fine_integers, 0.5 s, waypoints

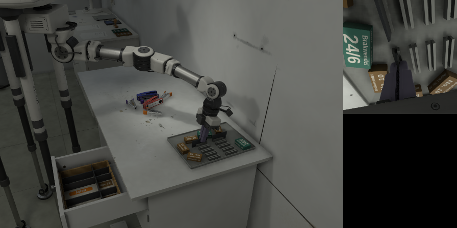R 869 -220 178, -19 -9 -98, 51 -86 -2, 2. Base. Camera 843 -1331 942, -8 86 -50, 100 9 0
86949,-22042,17789,29754,8133,-3230,215,0,0,0

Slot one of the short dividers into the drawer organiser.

85684,-22535,21225,29901,7602,-3149,28,-5,-14,-1
